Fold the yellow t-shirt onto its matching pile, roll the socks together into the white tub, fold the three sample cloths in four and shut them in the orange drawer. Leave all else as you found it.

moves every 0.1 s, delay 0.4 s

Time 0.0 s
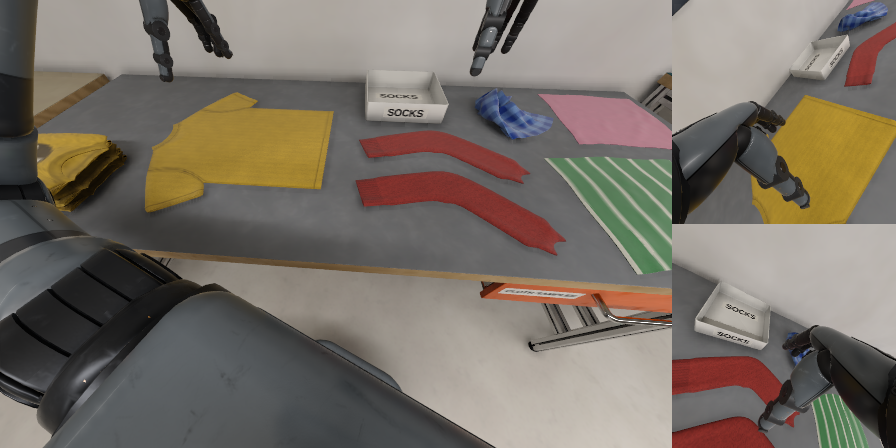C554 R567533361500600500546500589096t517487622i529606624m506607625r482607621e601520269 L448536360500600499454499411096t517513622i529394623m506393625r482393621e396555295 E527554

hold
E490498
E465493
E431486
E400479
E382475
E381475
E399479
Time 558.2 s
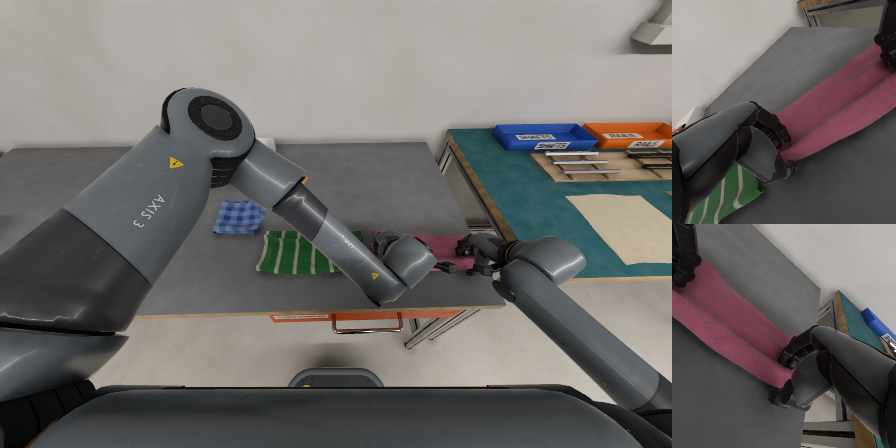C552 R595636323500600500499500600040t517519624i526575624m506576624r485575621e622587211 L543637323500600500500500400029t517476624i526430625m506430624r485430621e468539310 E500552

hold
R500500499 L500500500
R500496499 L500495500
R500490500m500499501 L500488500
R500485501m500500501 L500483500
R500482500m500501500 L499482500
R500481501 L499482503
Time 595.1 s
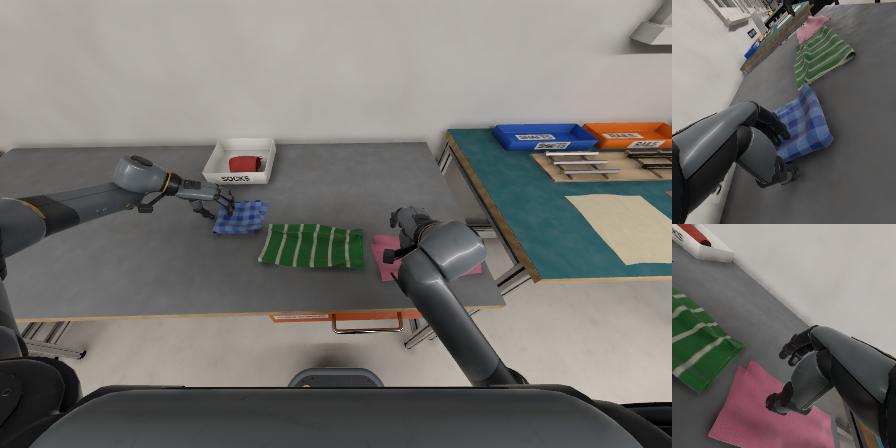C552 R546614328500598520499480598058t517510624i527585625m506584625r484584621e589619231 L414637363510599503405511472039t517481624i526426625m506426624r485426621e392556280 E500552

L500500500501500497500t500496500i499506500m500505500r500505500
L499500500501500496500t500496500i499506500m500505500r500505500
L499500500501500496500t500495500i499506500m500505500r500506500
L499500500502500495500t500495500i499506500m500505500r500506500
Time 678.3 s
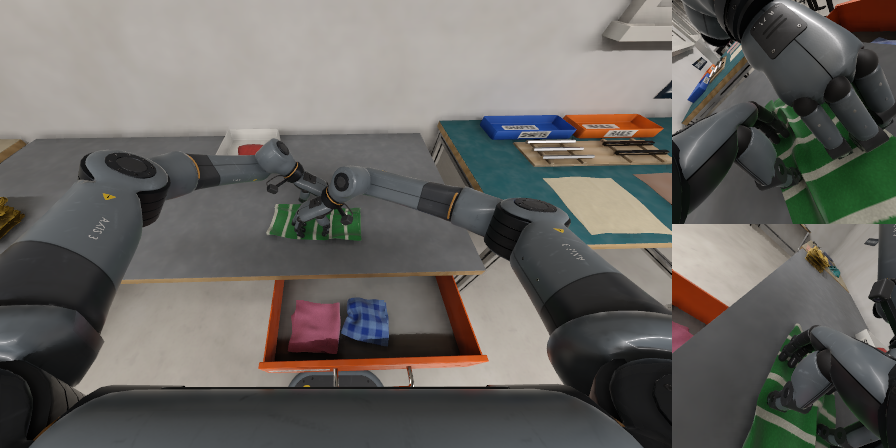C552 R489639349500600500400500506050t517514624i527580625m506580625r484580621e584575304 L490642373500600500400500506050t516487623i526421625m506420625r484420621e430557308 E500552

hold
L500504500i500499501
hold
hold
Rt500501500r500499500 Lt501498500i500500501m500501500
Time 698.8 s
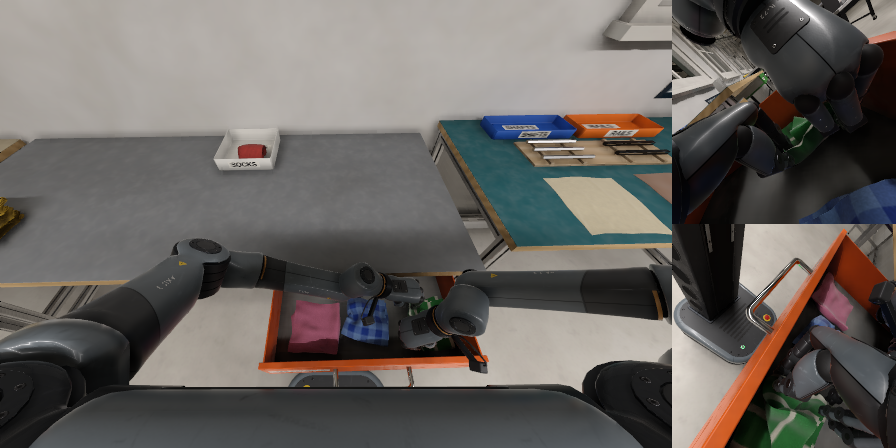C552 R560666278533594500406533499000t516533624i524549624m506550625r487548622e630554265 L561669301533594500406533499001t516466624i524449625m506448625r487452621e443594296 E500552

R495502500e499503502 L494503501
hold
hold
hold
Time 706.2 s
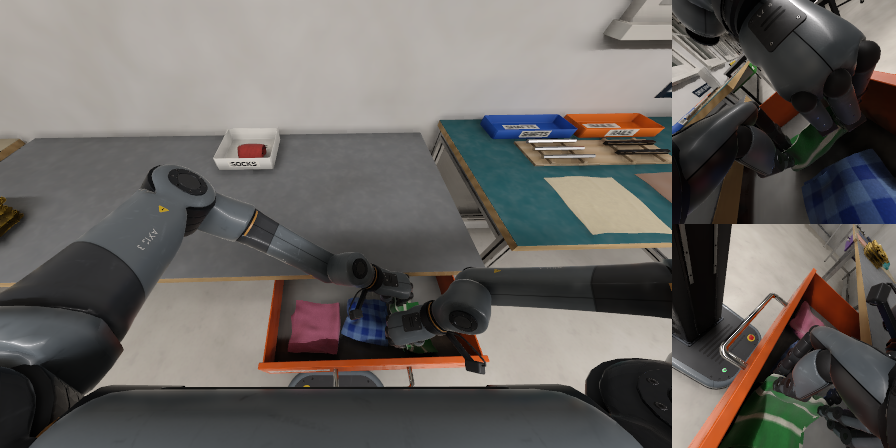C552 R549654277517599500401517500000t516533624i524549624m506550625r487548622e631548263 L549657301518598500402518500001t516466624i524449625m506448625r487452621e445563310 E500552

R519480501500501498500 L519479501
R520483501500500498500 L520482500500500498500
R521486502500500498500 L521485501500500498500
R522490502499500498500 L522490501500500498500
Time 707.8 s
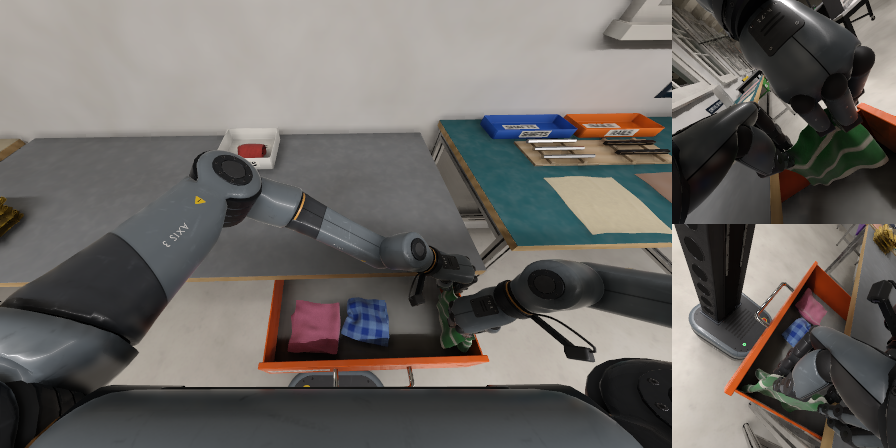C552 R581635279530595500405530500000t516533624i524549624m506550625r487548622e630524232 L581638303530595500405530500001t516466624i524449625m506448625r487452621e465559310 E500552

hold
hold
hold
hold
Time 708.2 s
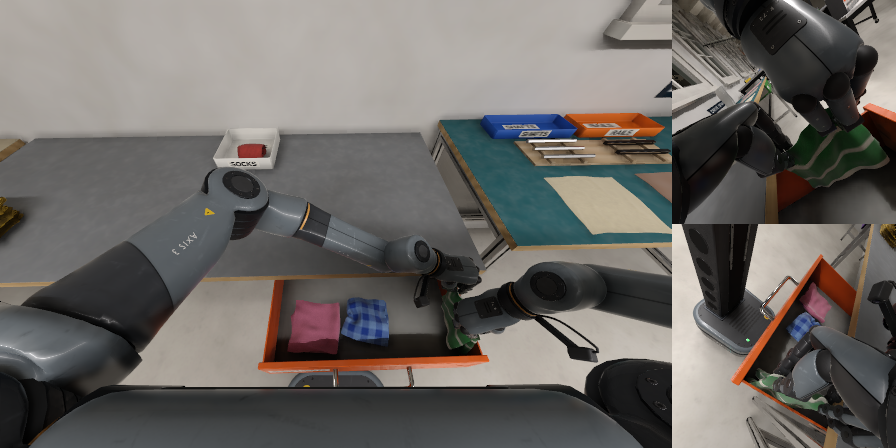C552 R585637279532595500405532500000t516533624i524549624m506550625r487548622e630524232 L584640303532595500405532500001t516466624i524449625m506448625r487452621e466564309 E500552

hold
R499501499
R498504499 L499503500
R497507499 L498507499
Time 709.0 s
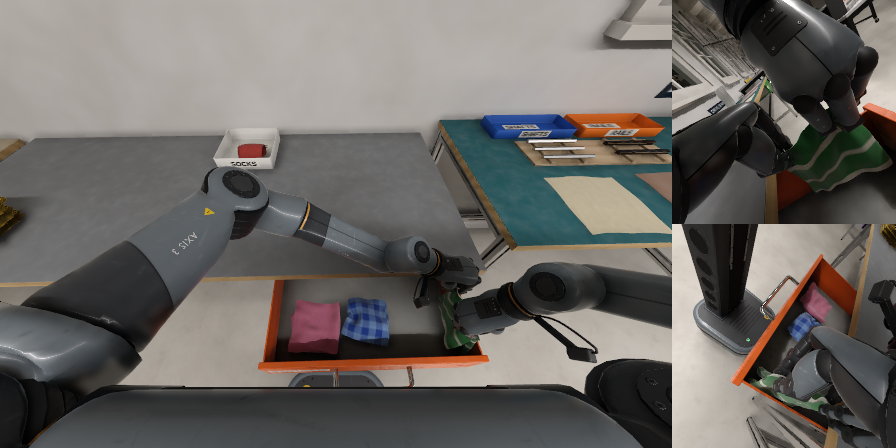C552 R584638279532595500405532500000t516533624i524549624m506550625r487548622e630525233 L584640303532595500405532500001t516466624i524449625m506448625r487452621e466565309 E500552

R487507499500500501500 L487507499
R486507499500500502500 L486507499500500501500
R486508499 L486508500500500502500
R487509498500500501500 L487510499
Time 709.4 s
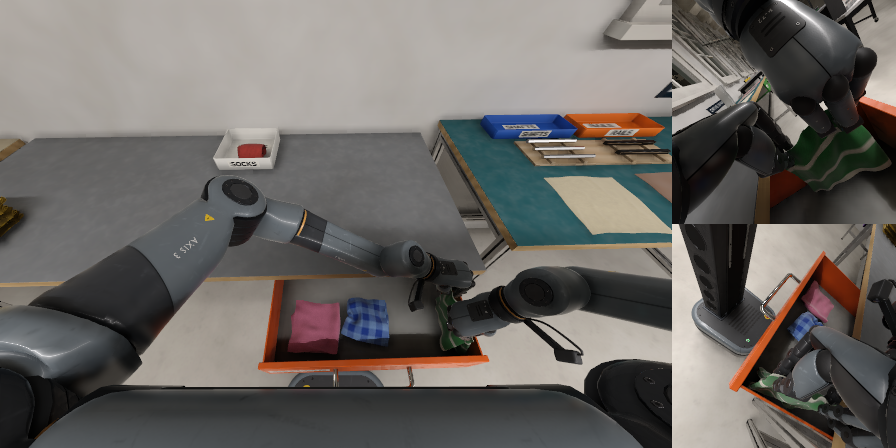C552 R582642279532595500405532500000t516533624i524549624m506550625r487548622e631528236 L582644303532595500405532500001t516466624i524449625m506448625r487452621e464569308 E500552

R487511498500500502500 L487511499500500502500
R487511499500500502500 L487511499500500502500
R487512499500500502500 L488511499500500502500
R487512499500500502500 L487513499500500503500
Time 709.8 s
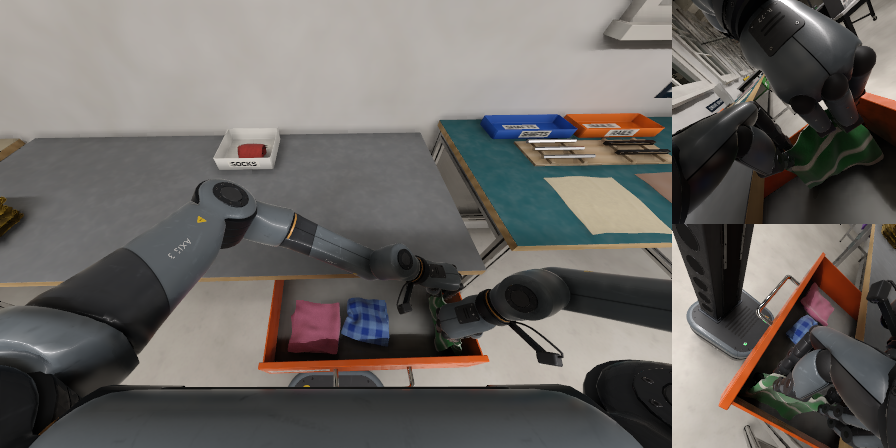C552 R576645278531595500405531500000t516533624i524549624m506550625r487548622e632532241 L576648302531595500405531500001t516466624i524449625m506448625r487452621e460570308 E500552

R487512499500500503500 L487513500500500503500
R488512499500500503500 L488512500500500502500
R488513498 L488513499500500502500
R488512498500500502500 L488513499500500502500
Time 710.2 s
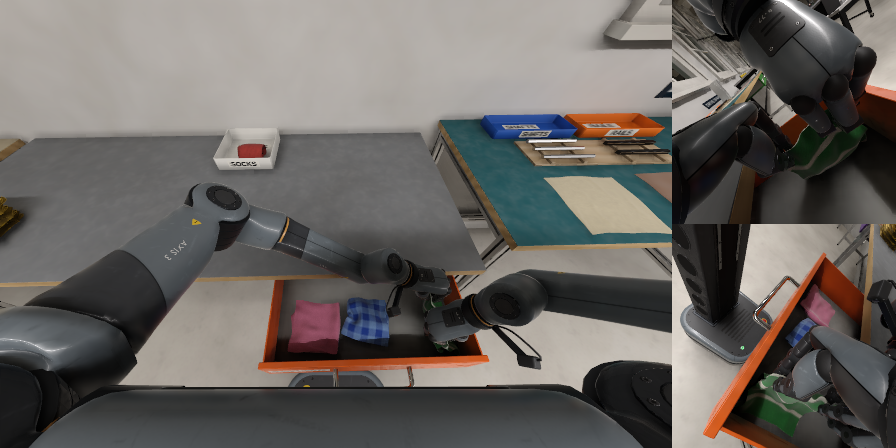C552 R571650278528596500404528500000t516533624i524549624m506550625r487548622e633537247 L571652302529596500404529500001t516466624i524449625m506448625r487452621e456572308 E500552

R489512499500500503500 L488512500500500502500
R489512499 L489512500500500503500
R489512499501500502500 L490512500
R489511499501500502500 L490511500500500502500
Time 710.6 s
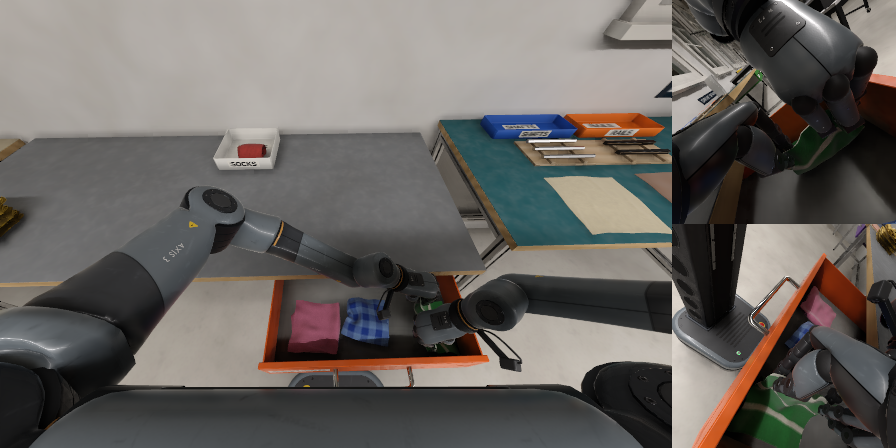C552 R565655277525597499403525500000t516533624i524549624m506550625r487548622e633543253 L565658301525597500403525500001t516466624i524449625m506448625r487452621e454573307 E500552

R490510499500500502500 L490510499500500502500
R491509499500500502500 L490509499500500502500
R491508499500500502500e497508509 L491509500500500502500
R492508499500500502500 L492509500
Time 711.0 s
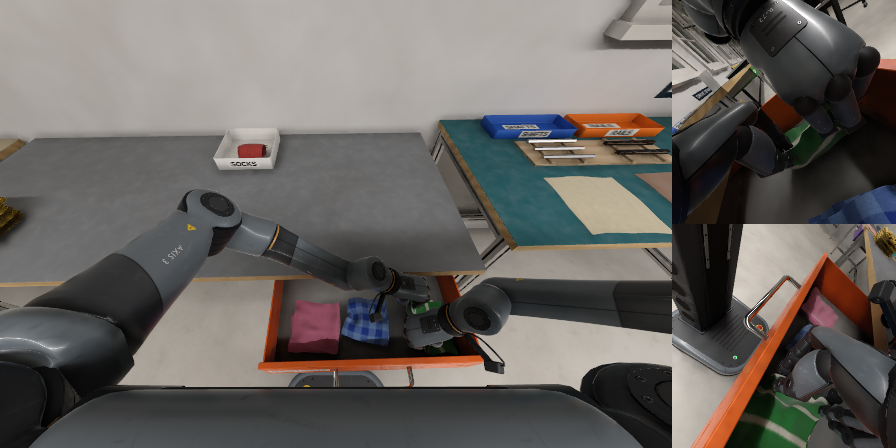C552 R560661277522598500402522500000t516533624i524549624m506550625r487548622e632549257 L560663301522598500402522500001t516466624i524449625m506448625r487452621e452575307 E500552

R493507499 L493508500500500501500
R494506499500500501500 L494506499500500501500
R496503499 L496503500
hold
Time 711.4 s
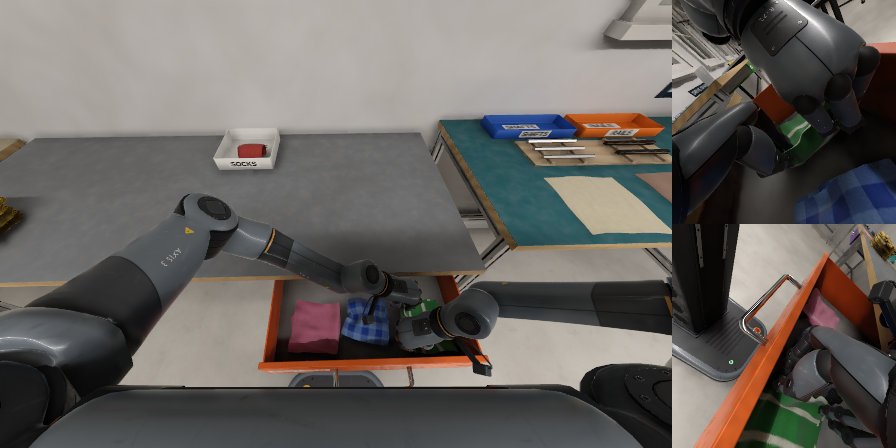C552 R556665277519598500402519500000t516533624i524549624m506550625r487548622e631553261 L556668301519598500402519500001t516466624i524449625m506448625r487452621e450576306 E500552

hold
L500500500500500501500t503481494i499511496
R500499500t502513496i500497499m500501499r500505500 L500499500t502488496i500504498m500500499r500494501
Rt501500498i501511501m500512500r499513500 L499499500t501501499i501490501m500489500r499484501
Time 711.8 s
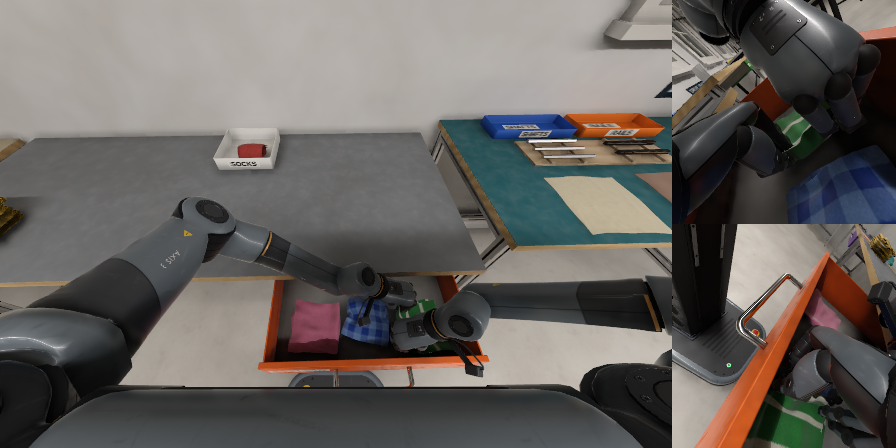C552 R553668277517598500402517500000t516533624i524549624m506550625r487548622e630556263 L554670300518598500402518500001t516466624i524449625m506448625r487452621e448578306 E500552

R499499500t501490499i502520500m500517500r498520500 Lt501510499i502482501m500485500r498481500
Rt501487500i502519500m500514499r499515500 L499499500t501512499i502479500m500486499r499487499
R499499500i501514499m500511500r499509499 Lt500510500i502484499m500489500r499491499
R499499500m500505500r500505499 L499499500i501493498m500494500r499494500
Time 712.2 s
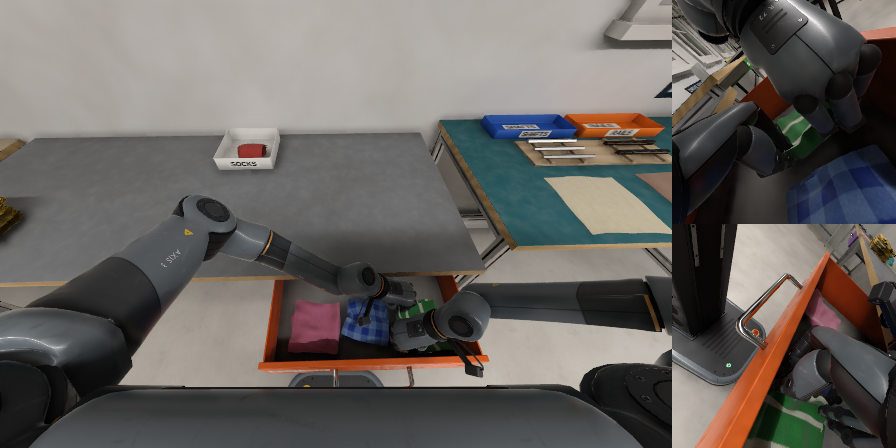C552 R553667277517598500402517500000t516533624i524549625m506551625r487549622e630556263 L554670300517599500401517500001t516466624i524450625m506448625r487451621e449577306 E500552

Rt500499500i500501499
Ri500500501
hold
hold
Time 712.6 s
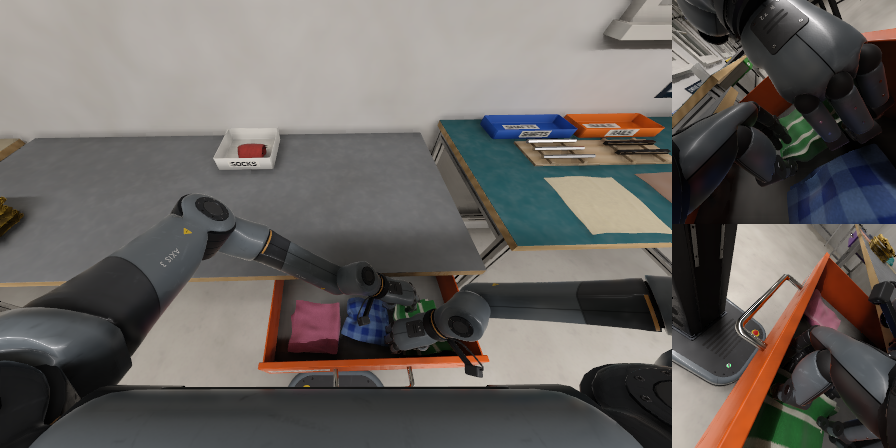C552 R553667276517598500402517500029t517524623i526570625m506568624r486568621e630556263 L553670300517599500401517500029t517477623i526430625m506431624r486433621e449576306 E500552

R497496501i500500499 L497496499
R494491501i500500499 L494491499
R493487500501500501500 L493487500500500501500
R494484500501500502500 L494484500500500502500
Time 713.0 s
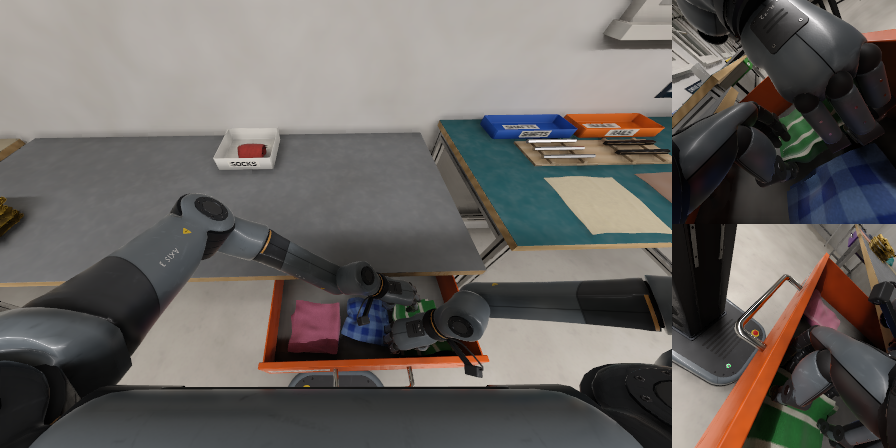C552 R553667276517598500402517500032t517522623i526571625m506571624r485571621e630556263 L553670301517599500401517500033t516478623i526429624m506429624r485428621e449576306 E500552

R495480500500501503500 L496480499500500503500
R497476500500500505500 L498477499499500505500
R499472500500500506500 L499474499499500506500
R501471500500500506500 L501471499500500506500
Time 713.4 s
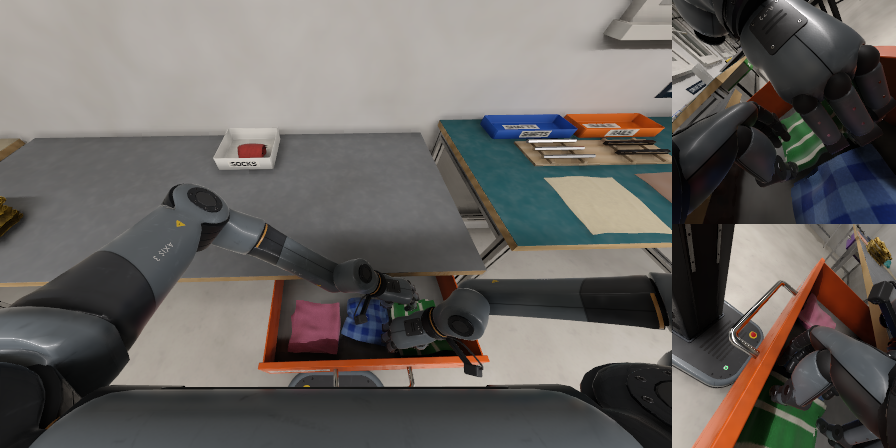C552 R551663277516599501401516500032t517522623i526571624m506571624r485571621e631555263 L551665300516599500401516500033t516478623i526429624m506429624r485428621e447572308 E500552

R502472501500500505500 L501469499500500505500
R504474501501500505500 L498468500500500505500
R508478502504500505500 L489465502500500505500
R513481504507500504500 L480463503500499504500
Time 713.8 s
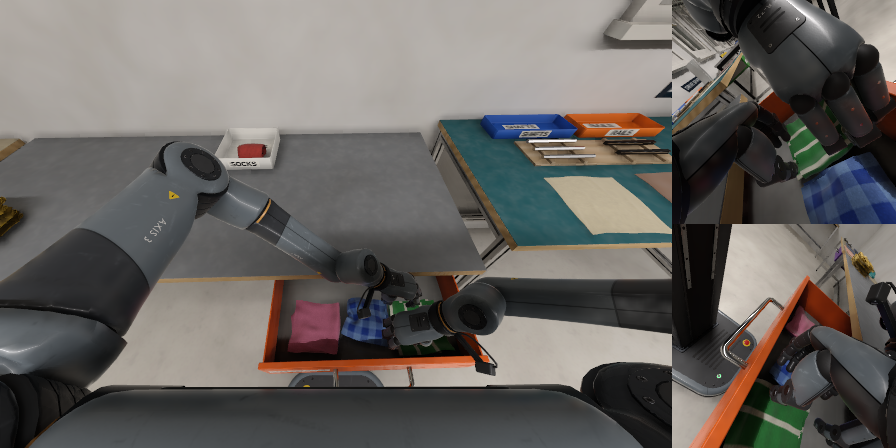C552 R549652277509600500400509500032t517522623i526571624m506571624r485571621e632548257 L549655300509600500400509499033t516478623i526429624m506428624r485428621e452556312 E500552

R516485505509500503500 L473465504500498503500
R517489505511500502500 L469469505500497502500
R516493505510500500500 L467474507500496501500
R515496505510500499500 L466478508500495501500
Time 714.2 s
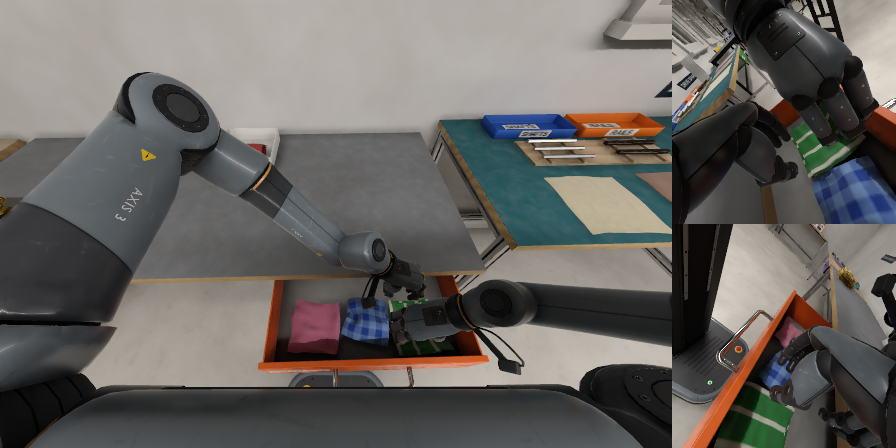C552 R552641278502600504400502500032t517522623i526571624m506571624r485571621e633539247 L546641301502600500400502499033t516478623i526429624m506428624r485428621e457535311 E500552

R513497505509500499500e496492481 L466482508499495501500
R512497505509500500500e497497478 L466484508499495500500
R509497505509499500500e497501479 L466487508500494500500
R508499503508500500500 L467489508500494500500
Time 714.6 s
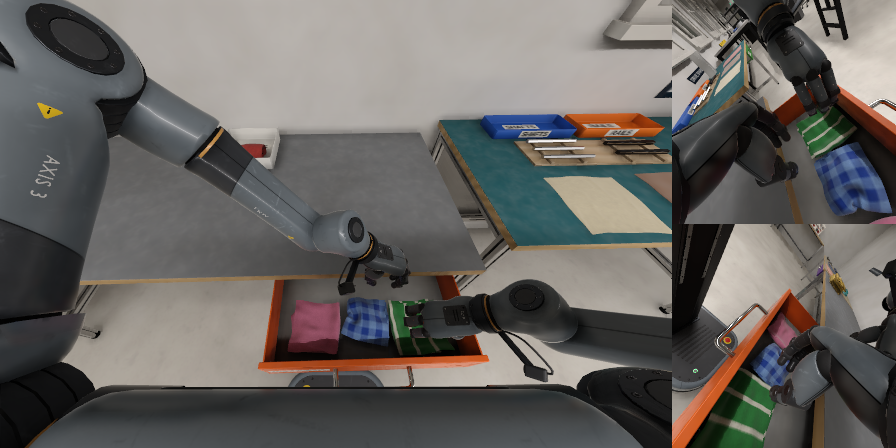C552 R559636281500598518400500500032t517522623i526571624m506571624r485571621e632529237 L533628304500600500400500493033t516478623i526429624m506428624r485428621e446520307 E500552

R507500503507500500500 L470492508500494501500
R506500503506500500500 L474494507500495501500
L485497504
hold
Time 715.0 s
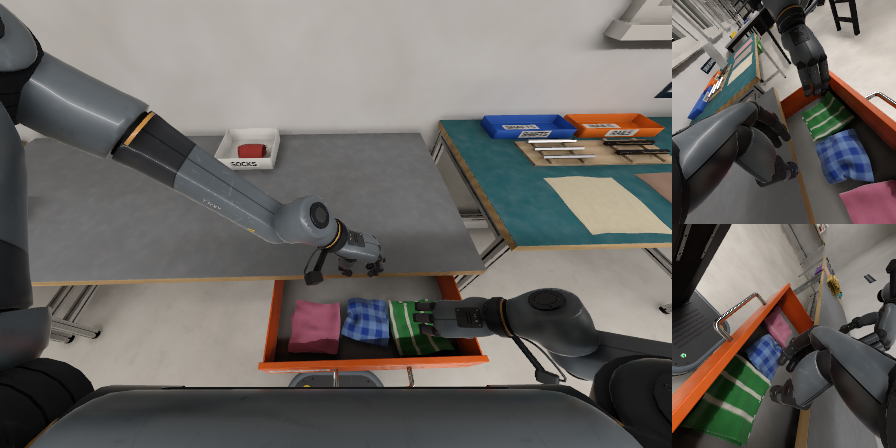C552 R563635283500595531400500500032t517522623i526571624m506571624r485571621e630527228 L518621307501600500401501485033t516478623i526429624m506428624r485428621e431513301 E500552

hold
hold
L500500500500499500500
L500500499t500503500i500497500m500497500r500497500
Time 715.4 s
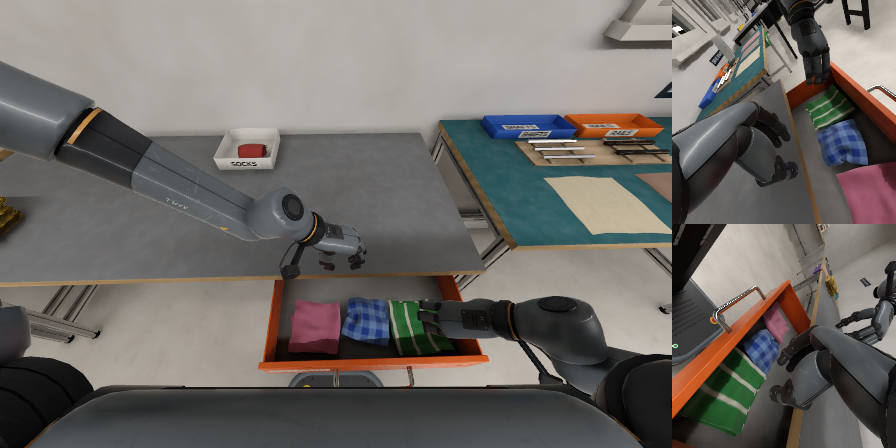C552 R565635285500593538400500500032t517522623i526571624m506571624r485571621e629527223 L509619309500600500402500479033t516478623i526429624m506428624r485428621e422511295 E500552

L501502496500497500500t500508500i501491500m500491500r499491500
L502504493500494500500m500492500
L503506491500491500500
L504508489500489500500
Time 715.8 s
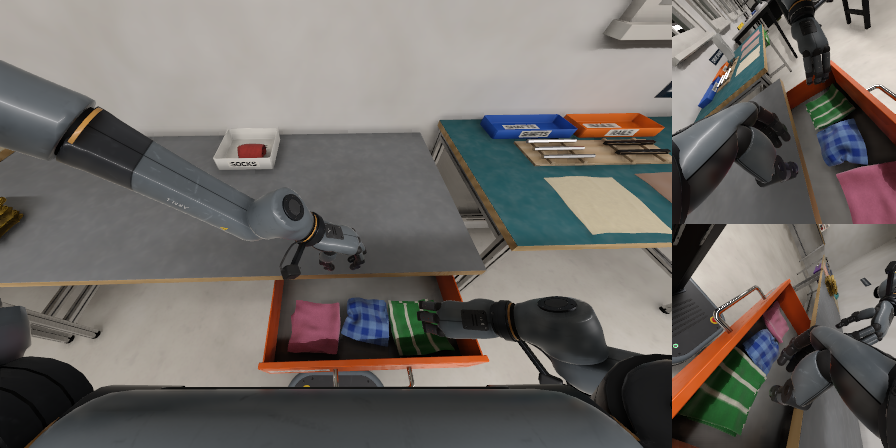C552 R565635284500593537400500500032t517522623i526571624m506571624r485571621e629527223 L509619309500600500402500479033t516478623i526429624m506428624r485428621e422510295 E500552

L505509489500488500500
L505510488500488500500
L505512488500487499500
L505513489500486499500
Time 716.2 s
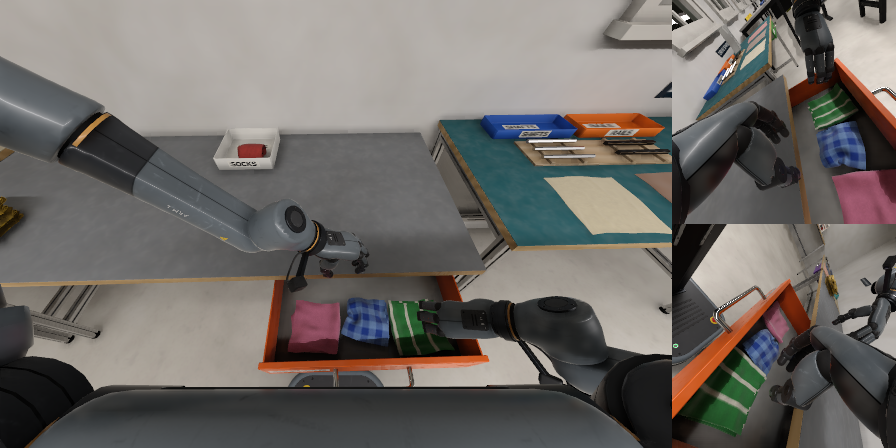C552 R565635284500593537400500500032t517522623i526571624m506571624r485571621e629527223 L510621306500600500405500469049t516486623i527420624m506420625r484420621e424510296 E500552

R500500500 L504514490500485500500e519511512
L504515490500485500500e522513513
L505516491500484500500
L505516492500484500500
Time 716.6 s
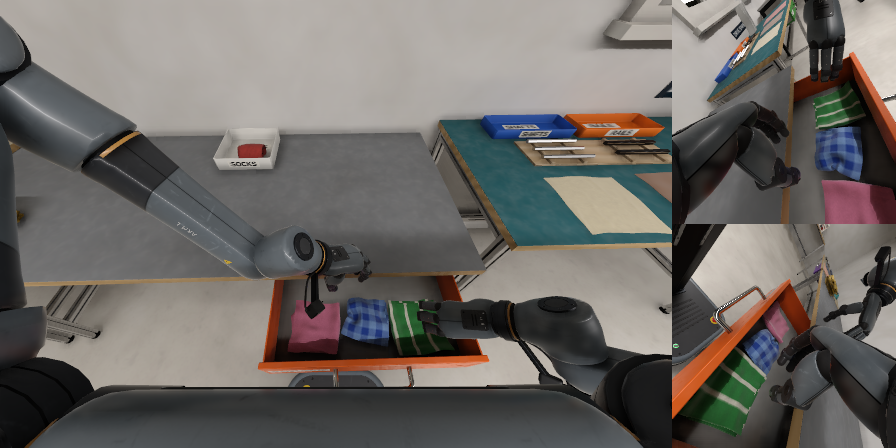C552 R565635284500593537400500500032t517522623i526571624m506571624r485571621e629527223 L513626301500600500413500451049t516486623i527420624m506420624r484420621e429512300 E500552

L504518493500483500500
L504519493500483500500
L503520494501484500500e521528510
L503521496501485499500e519528508
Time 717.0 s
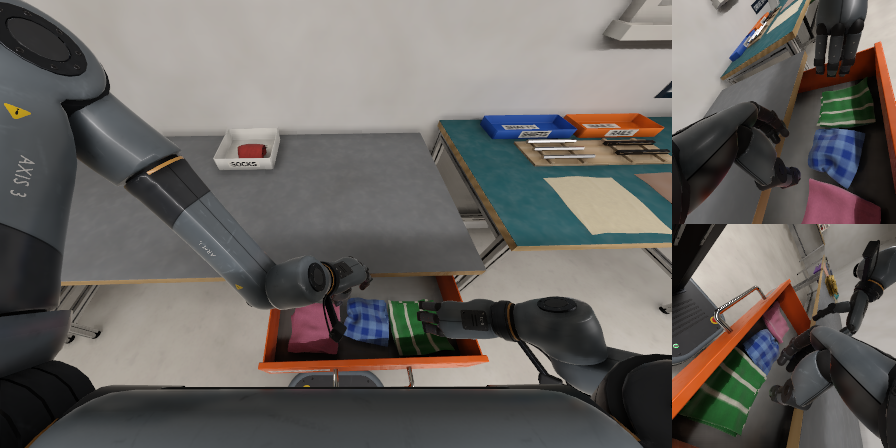C552 R565635284500593537400500500032t517522623i526571624m506571624r485571621e629527223 L515633297500600499427500432050t516486623i527420624m506420624r484420621e437519305 E500552

L503523497500486499500e517529506
L503525498500488500500
L502529500500490500500
L502531502500492500500e503537501
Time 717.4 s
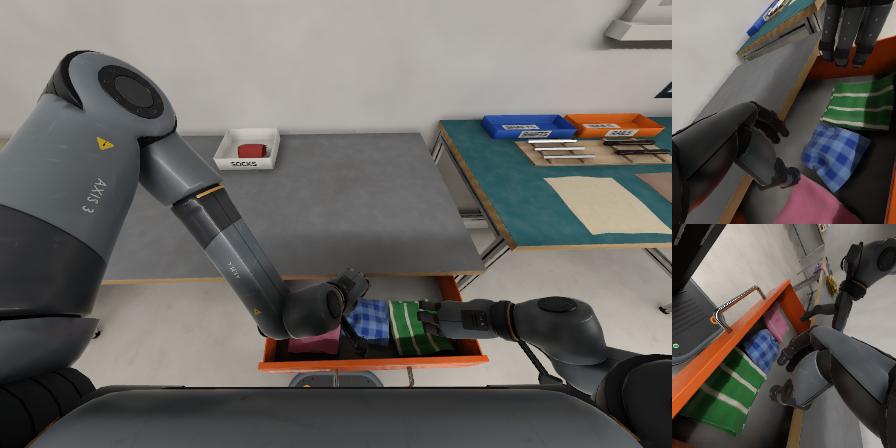C552 R565635284500593537400500500032t517522623i526571624m506571624r485571621e629527223 L516641295500600500446500416050t516486623i527420624m506420624r484420621e446530310 E500552

L501530503e496537499
L500527502500499500500e495533497
L499524502e493529496
L500519502e490524496
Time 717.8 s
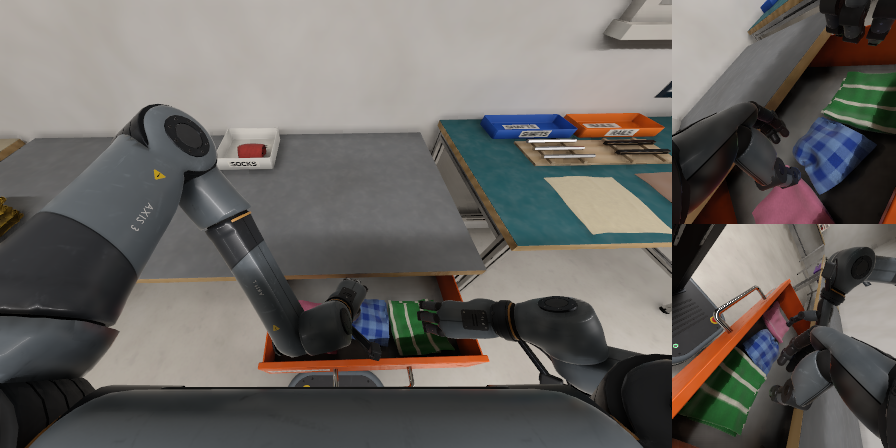C552 R565635284500593537400500500032t517522623i526571624m506571624r485571621e629527223 L517653294500600500461500408050t516486623i527420624m506420624r484420621e452544312 E500552

L500511502e493515497
hold
hold
hold
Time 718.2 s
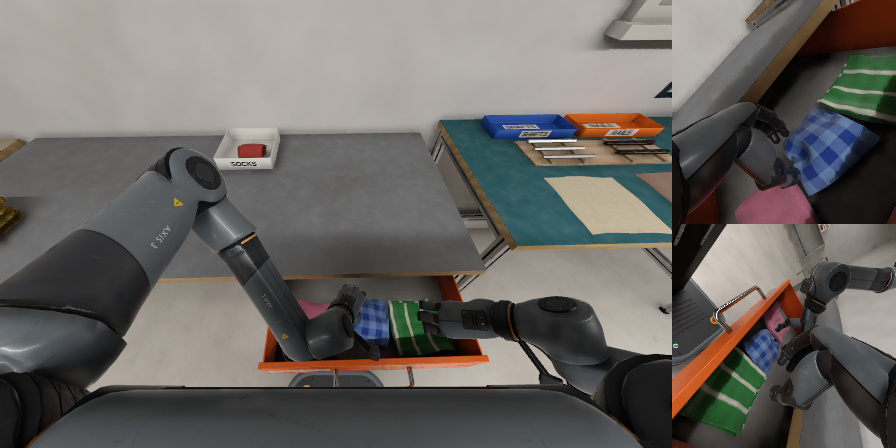C552 R565635284500593537400500500032t517522623i526571624m506571624r485571621e629527223 L518664295500600499463499407050t516486623i527420624m506420624r484420621e450558311 E500552

L500502500
L500505500
L501507499
L502508499
L501508499501500500500
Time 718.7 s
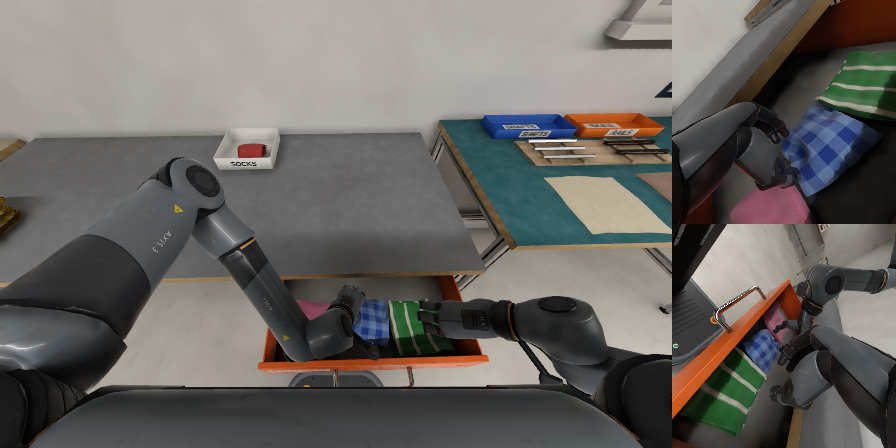C552 R565635284500593537400500500032t517522623i526571624m506571624r485571621e629527223 L518666295500600500463500407050t516486623i527420624m506420624r484420621e448562311 E500552

L501508499e497512497
L501507499e494513496
L500506500e493512496
L500504500e495508497
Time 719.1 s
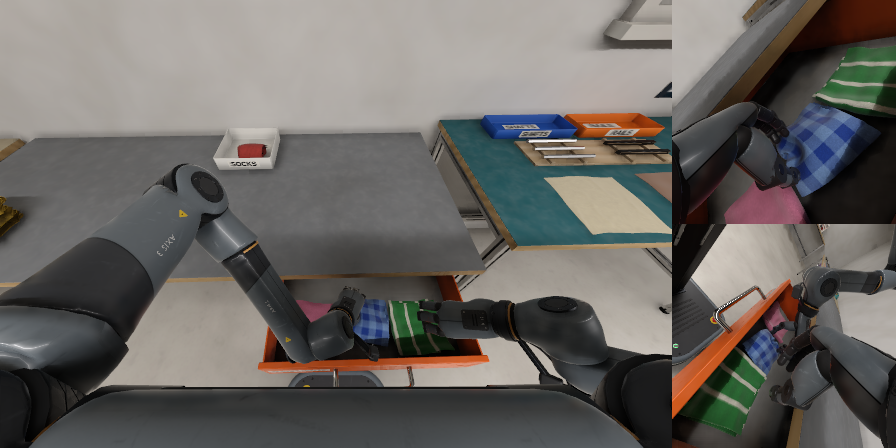C552 R565635284500593537400500500032t517522623i526571624m506571624r485571621e629527223 L518669295500600500463500407050t516486623i527420624m506420624r484420621e448564310 E500552

Le498503499
hold
hold
L500501500
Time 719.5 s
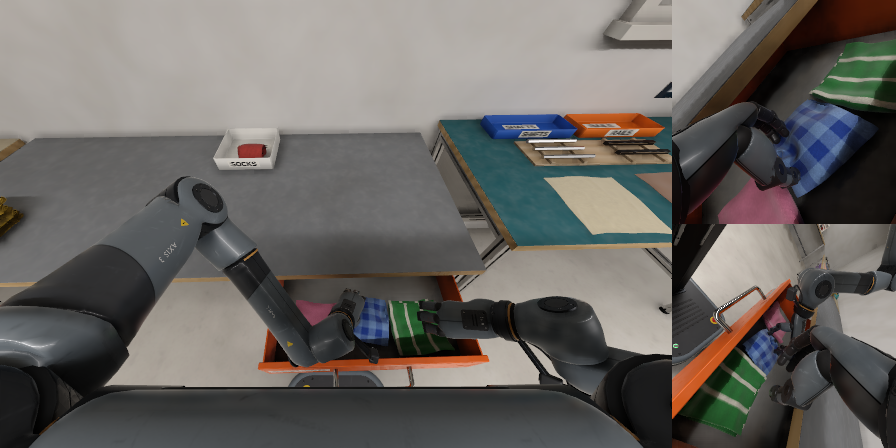C552 R565635284500593537400500500032t517522623i526571624m506571624r485571621e629527223 L519672295500600500463500407050t516486623i527420624m506420624r484420621e447569309 E500552

L500503500
L500505500
L500505500
L500505500
L500506499t501501500
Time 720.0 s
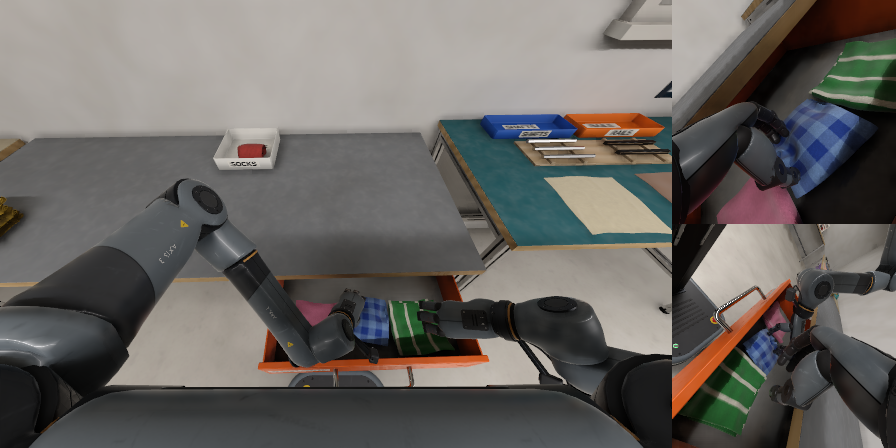C552 R565635284500593537400500500032t517522623i526571624m506571624r485571621e629527223 L519672295500600500463500407049t516486623i527420624m506420624r484420621e446570308 E500552

L499505499
L499504500t501501501i500500501
L499503500
Lt502501501
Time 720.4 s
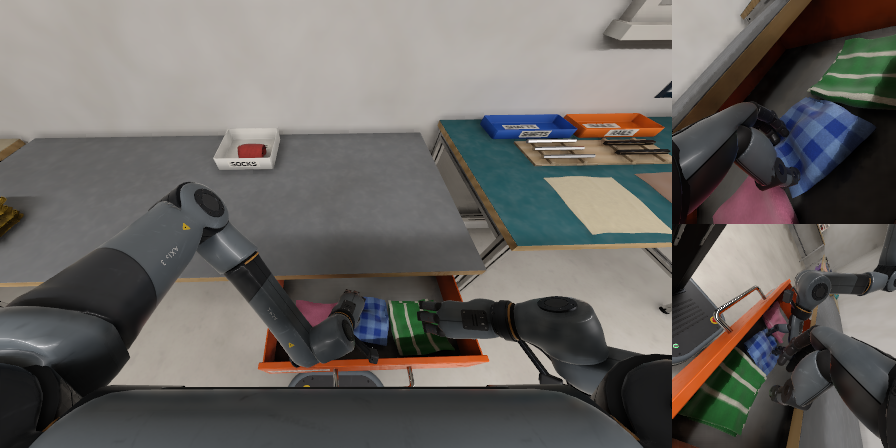C552 R565635284500593537400500500032t517522623i526571624m506571624r485571621e629527223 L519674295500600500463500407050t516486623i527420624m506420624r484420621e447571308 E500552

hold
L499502499
hold
L500503500t501502500
hold
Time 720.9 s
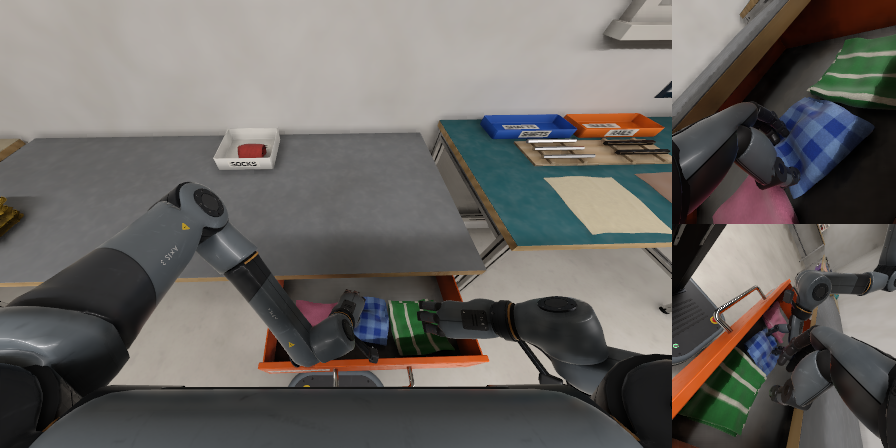C552 R565635285500593537400500500032t517522623i526571624m506571624r485571621e629527223 L519674295500600500463500407049t517486624i527420625m506420624r484420621e446571308 E500552

hold
L499503499t501504500i500497499m500497500r500497500
L499503498500499500500t501511500i501492500m500491500r499492500
L499502497500498500500t501519499i501487500m500486500r499487500
L499502497t501523498i501486500m500486500r499486500
L499503497501498500500t501519498m500489500
L499502497t500512498m500495500
L500501497500498500500t500505499
